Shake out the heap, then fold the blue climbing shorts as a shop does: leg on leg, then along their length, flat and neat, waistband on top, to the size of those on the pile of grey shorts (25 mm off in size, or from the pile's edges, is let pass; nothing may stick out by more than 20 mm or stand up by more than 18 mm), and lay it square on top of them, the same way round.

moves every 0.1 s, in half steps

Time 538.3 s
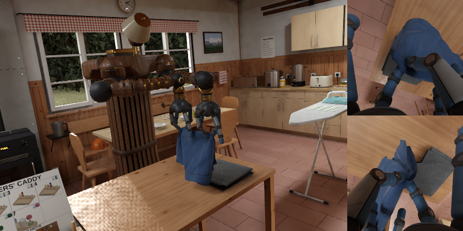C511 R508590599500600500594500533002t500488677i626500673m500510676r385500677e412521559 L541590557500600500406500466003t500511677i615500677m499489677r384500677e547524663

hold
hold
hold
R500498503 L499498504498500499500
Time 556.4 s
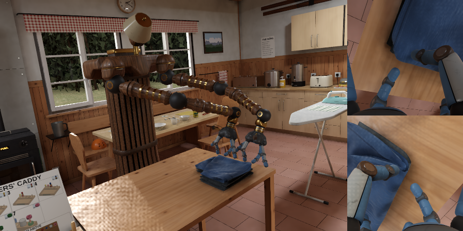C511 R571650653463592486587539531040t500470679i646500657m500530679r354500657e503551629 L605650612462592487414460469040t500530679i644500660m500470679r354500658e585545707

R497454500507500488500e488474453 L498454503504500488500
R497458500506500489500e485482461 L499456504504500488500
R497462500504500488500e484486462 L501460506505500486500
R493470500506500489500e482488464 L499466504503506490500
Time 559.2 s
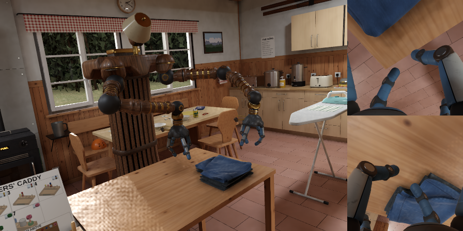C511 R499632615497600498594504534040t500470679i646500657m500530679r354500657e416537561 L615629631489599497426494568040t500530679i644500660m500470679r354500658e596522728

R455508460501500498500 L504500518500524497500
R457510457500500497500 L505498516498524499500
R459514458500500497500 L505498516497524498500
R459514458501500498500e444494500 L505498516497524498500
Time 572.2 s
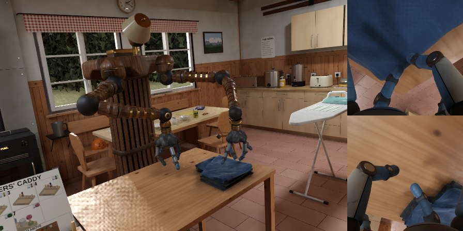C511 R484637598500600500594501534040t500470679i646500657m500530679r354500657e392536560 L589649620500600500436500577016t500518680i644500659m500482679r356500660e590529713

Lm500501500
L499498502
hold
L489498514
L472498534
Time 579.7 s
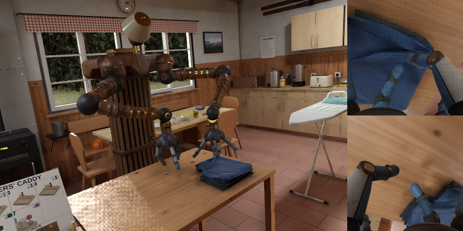C511 R485637599499600500594501534040t500470679i646500657m500530679r354500657e393536561 L558648639500600501484499599015t500518679i644500659m500483679r356500660e593520718

L487500487498534499500
L487498490498536499500
L489498491500536500500
L490498493500534500500e493498482
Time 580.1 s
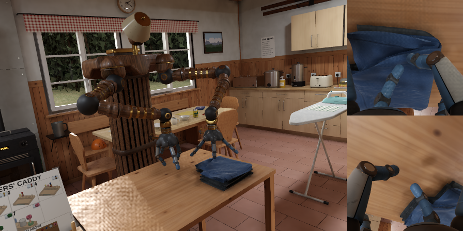C511 R484637598500600500594501534040t500470679i646500657m500530679r354500657e393536561 L555648636500600500512500599015t500518679i644500659m500483679r356500660e592520715

L492498494500534500500
L492498497500534500500
L494498498500534500500
L496498499500536500500
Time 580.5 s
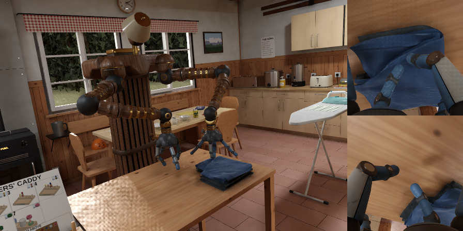C511 R484637598499600500594501534040t500470679i646500657m500530679r354500657e393536561 L554648635500600500538500593015t500518679i644500659m500483679r356500660e591520713

L497500500500534500500e497498490
L499510502500520500500
L500520503
L499528504
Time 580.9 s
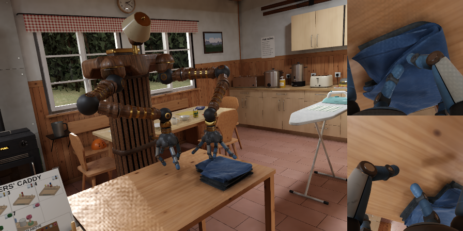C511 R484637598500600500594501534040t500470679i646500657m500530679r354500657e393536561 L554651634500600501553499585015t500518679i644500659m500483679r356500660e590521712

L500526503
L500520503
L500512503
L499508502
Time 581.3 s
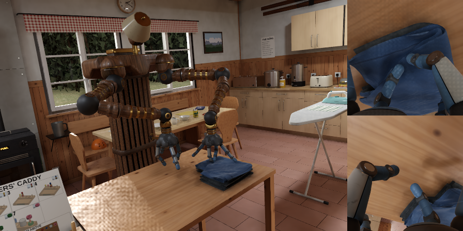C511 R484637599500600500594501534040t500470679i646500657m500530679r354500657e393536561 L554655634500600501552499585014t500517679i644500659m500483679r356500660e590524711

L500508503
L500508503t500499500
hold
Lm500499501
Lm500498501
Lt500501500
hold
L500506503
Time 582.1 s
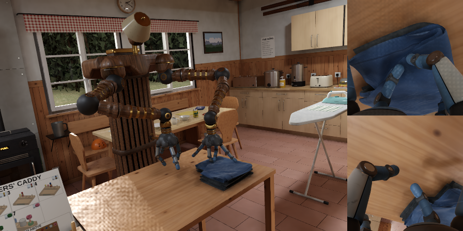C511 R484637599500600500594501534040t500470679i646500657m500530679r354500657e393536561 L554655634500600501552499585014t500517678i644500659m500484678r356500660e590524711

L499496504
L499482504e502488504
L500468503m500498501e502476501
L499460502e503472502
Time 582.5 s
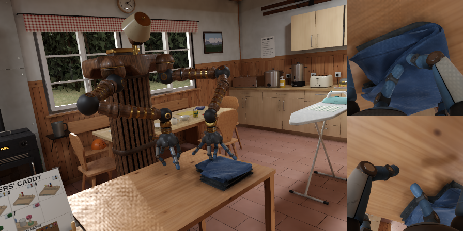C511 R485637599499600500594501534040t500470679i646500657m500530679r354500657e393536561 L554651634500600500552500585016t500517679i644500659m500482679r356500660e590521712

L498472503m500501500
hold
hold
hold
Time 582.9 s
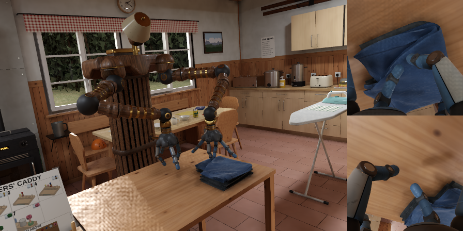C511 R484637598500600500594501534040t500470679i646500657m500530679r354500657e393536561 L554648634500600501552499585015t500517679i644500659m500483679r356500660e590519712

hold
hold
L485498476499496502500
L472498448499492502500
L469500441498492499500e473518447
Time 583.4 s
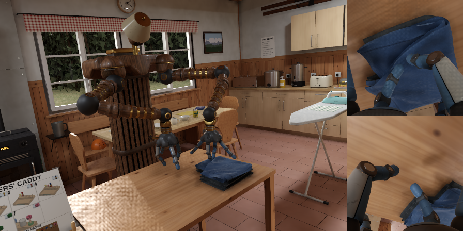C511 R484637599499600500594501534040t500470679i646500657m500530679r354500657e393536561 L551648629499600500549500587015t500517679i644500659m500483679r356500660e588521708

L473500447498492499500e472512448
L477498457500492500500
L482498468500492500500
L486500479498494499500
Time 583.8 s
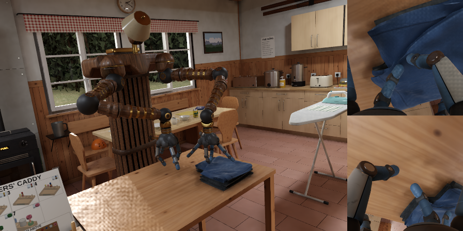C511 R484637598499600500594501534040t500470679i646500657m500530679r354500657e393535561 L545648618500600501544500590015t500517679i644500659m500483679r356500660e583523699

L493500487497494500500
L496508495
L500518500
L500526503
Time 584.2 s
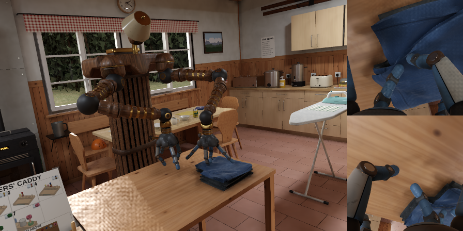C511 R484637599500600500594501534040t500470679i646500657m500530679r354500657e393535561 L545651616499600500541500591015t500517679i644500659m500483679r356500660e582526698

L500528503e493518490
L499520504e494514491
L500510503
L500506503m500499500
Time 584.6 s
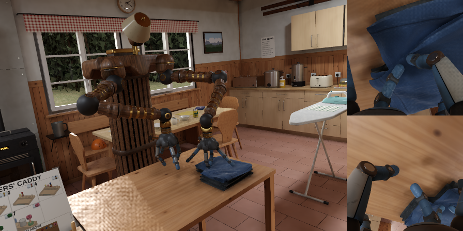C511 R484637598500600500594501534040t500470679i646500657m500530679r354500657e393536561 L545655616499600500541500591014t500517678i644500659m500484679r356500660e581528697

L499508504
hold
Lm500498501
Lt500501501
Lm500498501
hold
Lt500501501m500497501
hold
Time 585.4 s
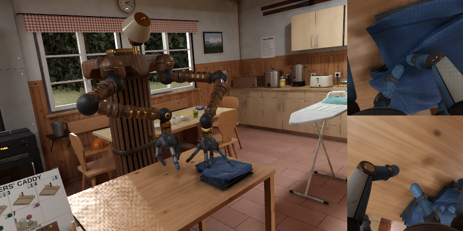C511 R484637599500600500594501534040t500470679i646500657m500530679r354500657e393536561 L545655616500600500541500591013t500517678i644500659m500483678r356500660e581528696

L500496503
L500482503m500498502
L500468503t500501501
L499460504
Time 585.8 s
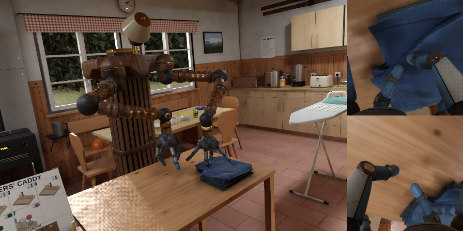C511 R485637598499600500594501534040t500470679i646500657m500530679r354500657e393536561 L545652616499600500542500591017t500518679i644500659m500481680r356500660e582526697

L499472504m500501499
L498490503t500499499m500502499e496494495
hold
hold
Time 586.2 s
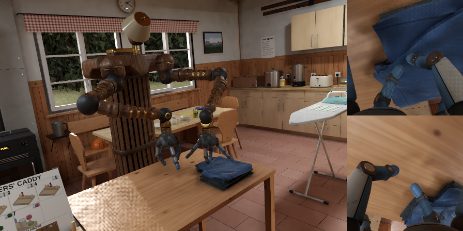C511 R484637598500600500594501534040t500470679i646500657m500530679r354500657e393536561 L544648616499600500542501591015t500517679i644500659m500482679r356500660e582523698

L500500503
hold
hold
L502498504
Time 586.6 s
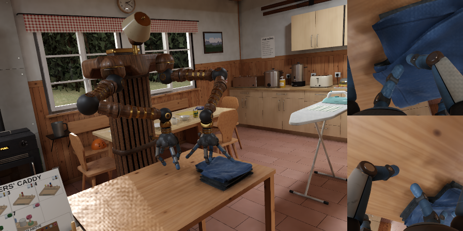C511 R484637598500600500594501534040t500470679i646500657m500530679r354500657e393536561 L545648616499600500542501591014t500517679i644500659m500483679r356500660e582523698

hold
hold
hold
L484498475500508500500
L468498450501518498500
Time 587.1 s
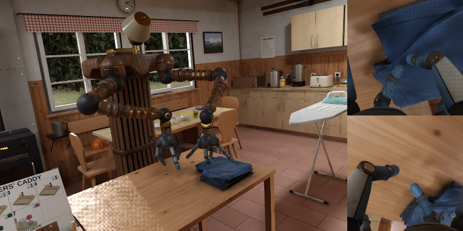C511 R485637599499600500594501534040t500470679i646500657m500530679r354500657e393536561 L544648614499600500544501590014t500517679i644500659m500483679r356500660e581524696

L463500444501522498500e458516443
L467498447498522499500
L474496458498522499500
L480498470498522499500
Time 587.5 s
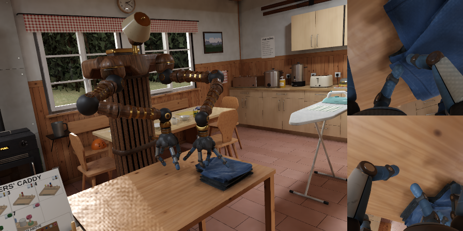C511 R484637598500600500594501534040t500470679i646500657m500530679r354500657e393536561 L536648602500600501559499581014t500517679i644500659m500483679r356500660e574527686

L487500480498522499500
L491502488498520499500
L495510494499512502500
L497520500e492516494
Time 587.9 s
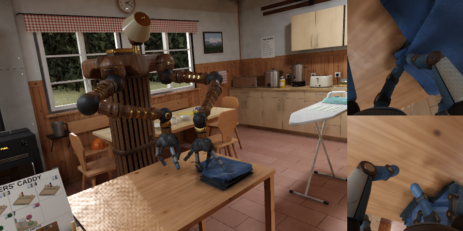C511 R484637599500600500594501534040t500470679i646500657m500530679r354500657e393536561 L534650598500600500569500572014t500517679i644500659m500483679r356500660e571529683

L500526503498500499500
L500528503
L499522504500500500500
L499514504
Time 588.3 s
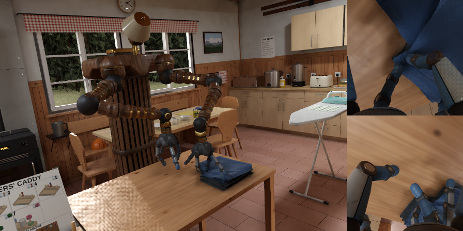C511 R484637598500600500594501534040t500470679i646500657m500530679r354500657e393536561 L534655598500600500569500572014t500517679i644500659m500483679r356500660e570533682

L500506503
L500506503
Lt500501501
Lm500498501
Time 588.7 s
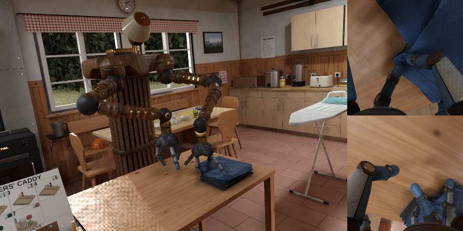C511 R484637599500600500594501534040t500470679i646500657m500530679r354500657e393536561 L534656598500600500569500572013t500516679i644500659m500484679r356500660e569533682

hold
Lt500502501
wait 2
L500494503m500498501
L500482503t500502501
L500468503m500498501e503480500
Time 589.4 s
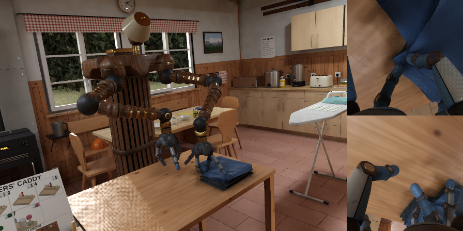C511 R484637598500600500594501534040t500470679i646500657m500530679r354500657e393536561 L534654598500600500569500572015t500518679i644500659m500483679r356500660e570532682

L499458504m500499500
L499470504t500499500m500501500
hold
hold
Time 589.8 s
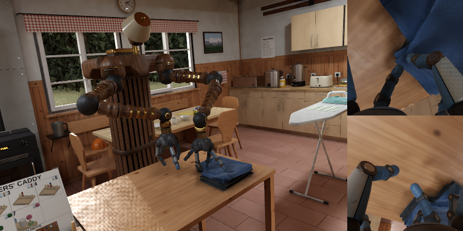C511 R484637599500600500594501534040t500470679i646500657m500530679r354500657e393536561 L534649598500600500569500572015t500518679i644500659m500482679r356500660e571528683

hold
hold
hold
hold
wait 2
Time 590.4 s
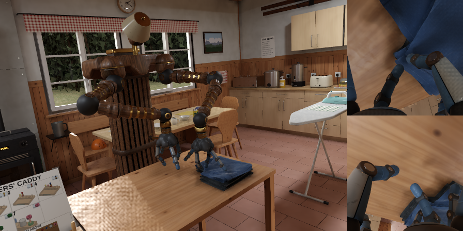C511 R484637598500600500594501534040t500470679i646500657m500530679r354500657e393536561 L534649598500600500569500572014t500517679i644500659m500483679r356500660e571528683

R497498498500494497500t500495499m500505500 L502484507500496500500t500505500m500495500
R494498491502490494500t500489499m500511500 L507468510500494500500t500510500m500490500
R493498490503488492500t500484500m500516501 L510462513500494500500t500515500m500484500
R493498490503488492500t500482500m500519500 L511462516500494500500t500517500m500482500e510476510
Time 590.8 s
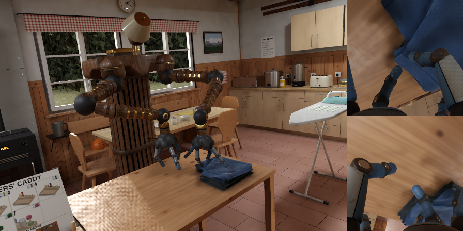C511 R484637597503600501592497540058t500460679i646500657m500538679r354500657e388535561 L536644600500600500567500574031t500526679i644500659m500475679r356500660e573525685

R493500490503488492500t500482500m500519500 L512464517500492500500t500518500m500481500
R496500489503488492500t500482500m500519500 L514468518500492500500t500518500m500480500
R499500489502488494500t500482500m500519500 L514472521499494502500t500518500m500480500
R499498489502488494500t500482500m500519500 L517470521499494502500t500518500m500480500
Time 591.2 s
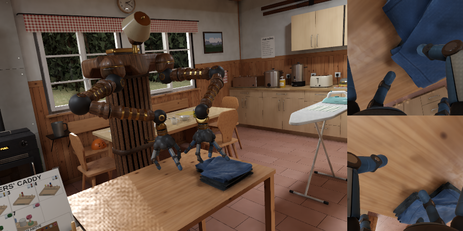C511 R483637594508600504587491548103t500438679i646500657m500561679r354500657e382535562 L539637603500600499563500578076t500548679i644500659m500453679r356500660e577519689

R502498491503488492500t500482500m500519500 L517474523500492500500t500518500m500481500
R502498491502488491500t500482500m500519500 L517476523500492500500t500518500m500481500e511480516
R502498491502488491500t500482500m500519500 L519478525500492500500t500518500m500481500
R502500491500488493500t500482500m500519500 L519480527502490501500t500518500m500481500
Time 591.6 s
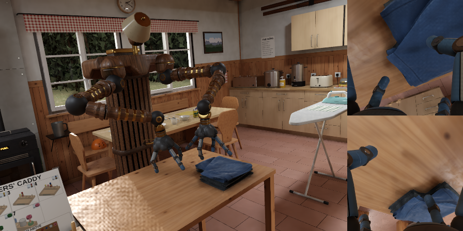C511 R483637591513599507581485556148t500415679i646500657m500583679r354500657e377535563 L543632608500600499558501582121t500571679i644500659m500430679r356500660e580514694

R504500491500490493500t500482500m500519500 L523480533502488501500t500518500m500481500
R506502492502490491500t500482500m500519500 L525482537500488500500t500518499m500481499
R506502489502490491500t500487500m500515499 L528480539500486500500t500517499m500481499
R504502488500490490500 L528480542500486500500t500518499m500481499e517480533
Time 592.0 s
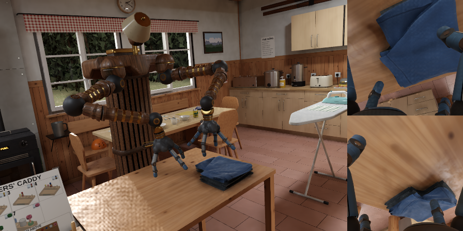C511 R485638588519598510575479563194t500393679i646500657m500607679r354500657e374536564 L548627615500600499549500587166t500593679i644500659m500407679r356500660e585511702

R504502488500490490500t500497500 L529482545500488500500t500514501m500483500e518478536
R506504489500490493500 L528484546500488500500t500509501e518482539
R506504489500490493500 L531484549502488501500t500506500
R507504488502490491500 L531486552502488501500t500504499
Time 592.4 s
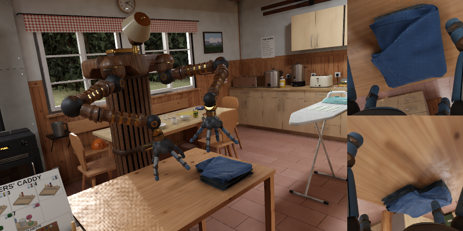C511 R486639585524596512568474568195t500390679i646500657m500610679r354500657e371537565 L555624625500600499541501591195t500608680i644500659m500390679r356500659e589505712

R507504488500490490500 L533486553500488500500t500502499
R509506489500490490500e499506502 L531486551500488500500e514484544
R507506490502490491500e500506500 L531486552500488500500e514482544
R507504488500490493500 L531490552502488501500e511486541
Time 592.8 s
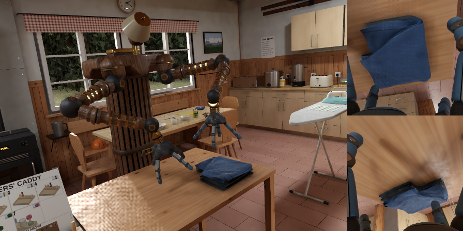C511 R488640582530594515561469573195t500390679i646500657m500610679r354500657e369539566 L562621636500600499532501595195t500610679i644500659m500390679r356500659e593501723

R507504488500490493500 L531492552502488501500
R507504488500490490500 L528494552500488500500
R509504489500490490500 L527496551500488500500
R507504490500490493500 L527496551501488498500
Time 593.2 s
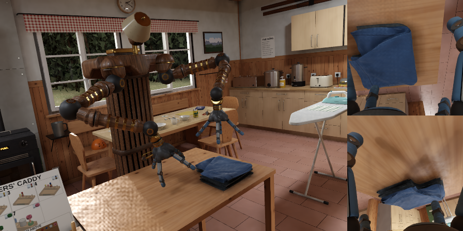C511 R490642579534592518552465578195t500390679i646500657m500610679r354500657e367541567 L568620646500600499523501597195t500610679i644500659m500390679r356500659e595499735

R506504492500492493500 L526496548501488498500e505490536
R507506490499492492500 L525498547502486501500e503490532
R507506490499492492500 L524500544502486501500
R507504490499494492500 L523500545500488500500
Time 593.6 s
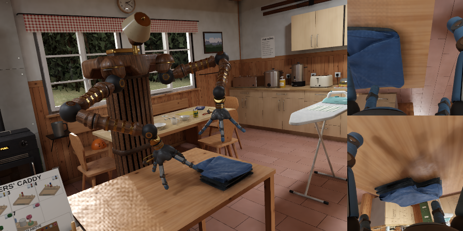C511 R492643577538590521545462581195t500390679i646500657m500610679r354500657e366544568 L574620656500600500513500599195t500610679i644500659m500390679r356500659e596496744

R506504492499494492500 L522500547500488500500
R506504492499492492500 L522498547500488500500e502494540
R507506490499492492500 L522498547500488500500e500492536
R509506492499492492500 L522498547500488500500e499492537
